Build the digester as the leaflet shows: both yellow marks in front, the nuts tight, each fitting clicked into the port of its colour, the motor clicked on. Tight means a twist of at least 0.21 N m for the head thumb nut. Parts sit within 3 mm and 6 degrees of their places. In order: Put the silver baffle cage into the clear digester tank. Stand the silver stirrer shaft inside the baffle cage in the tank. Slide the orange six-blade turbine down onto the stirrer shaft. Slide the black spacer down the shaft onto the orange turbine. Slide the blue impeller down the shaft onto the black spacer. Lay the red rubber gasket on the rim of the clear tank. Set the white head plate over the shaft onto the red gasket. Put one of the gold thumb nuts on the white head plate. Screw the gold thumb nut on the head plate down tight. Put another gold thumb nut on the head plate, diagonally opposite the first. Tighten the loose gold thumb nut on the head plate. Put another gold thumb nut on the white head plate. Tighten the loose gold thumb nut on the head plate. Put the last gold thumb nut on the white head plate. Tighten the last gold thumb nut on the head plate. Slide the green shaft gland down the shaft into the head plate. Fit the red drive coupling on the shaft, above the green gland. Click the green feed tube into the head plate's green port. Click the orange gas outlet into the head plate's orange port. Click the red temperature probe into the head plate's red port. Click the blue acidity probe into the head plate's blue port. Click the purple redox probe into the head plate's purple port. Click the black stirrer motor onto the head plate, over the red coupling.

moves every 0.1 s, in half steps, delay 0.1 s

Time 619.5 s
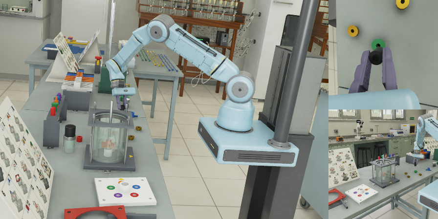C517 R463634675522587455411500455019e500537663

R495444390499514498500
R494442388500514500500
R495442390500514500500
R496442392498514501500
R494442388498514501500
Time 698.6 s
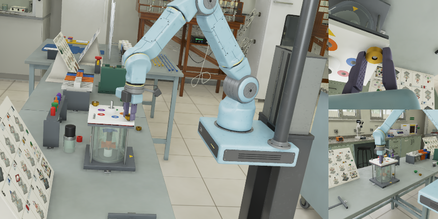C517 R483609571500600499560499420026e532504608

R484498494500616500500
R484498499500616500500
R486498502500616500500
R486498504500616500500
R487498506500618500490
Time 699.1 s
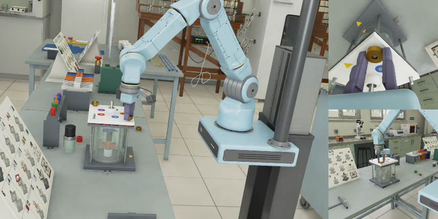C517 R479610571500600499455500411025e536505598

R488498508498616501500
R491498509498618501500
R492498510500616500500
R494498511500616500500
R497498512498618501500
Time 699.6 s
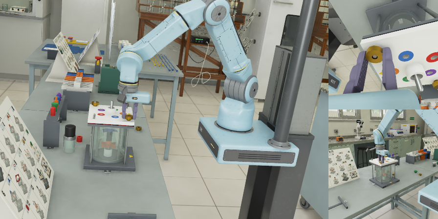C517 R478610574500600500400500501025e541508589

R499498512498616501500
R502496510500618500500
R504496509500616500500
R506496508498618501500
R505496506498604501500
